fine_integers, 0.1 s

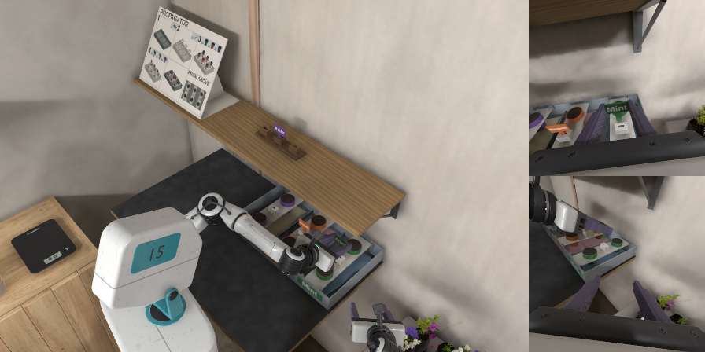R 566 -253 1017, 52 63 -57, 77 -64 0, 76. L 653 -36 1041, 89 13 -43, 15 -99 0, 51. Base. Camera -77 -660 2153, 43 61 -66, 82 -57 -1
56556,-25329,101711,-22484,-10530,-11730,7575,65343,-3628,104109,-25819,-1960,-16374,5117,0,0,0

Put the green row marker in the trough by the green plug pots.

56532,-25296,101740,-22478,-10536,-11730,7575,65564,-3660,103009,-25819,-1960,-16374,4730,-5,3,0
